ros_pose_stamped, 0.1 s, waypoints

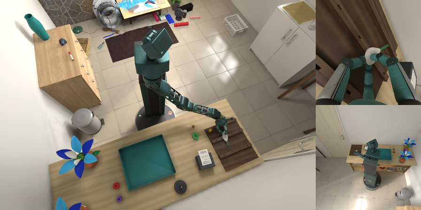R 367 574 43, 74 27 -62, 56 -76 33, 3, tips 0 -6 152, 12 7 153, -8 4 153. Base. Camera 682 -18 1478, -40 3 -92, 9 100 -1
pose: {position: {x: 0.3671, y: 0.5740, z: 0.0434}, orientation: {x: 0.830, y: 0.347, z: 0.437, w: 0.019}}
gripper: {position: 0.0032}
thumb: {thumb_x: 0.0000, thumb_y: -0.0064, thumb_z: 0.1523}
index: {index_x: 0.0124, index_y: 0.0072, index_z: 0.1527}
middle: {middle_x: -0.0077, middle_y: 0.0045, middle_z: 0.1529}
base: {forward: 0.0000, left: 0.0000, turn_left: 0.000}

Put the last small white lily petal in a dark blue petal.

pose: {position: {x: 0.3663, y: 0.5739, z: 0.0521}, orientation: {x: 0.833, y: 0.347, z: 0.431, w: 0.017}}
gripper: {position: 0.0000}
thumb: {thumb_x: 0.0000, thumb_y: 0.0010, thumb_z: 0.1480}
index: {index_x: 0.0002, index_y: 0.0006, index_z: 0.1465}
middle: {middle_x: 0.0034, middle_y: -0.0019, middle_z: 0.1459}
base: {forward: 0.0003, left: 0.0000, turn_left: 0.001}
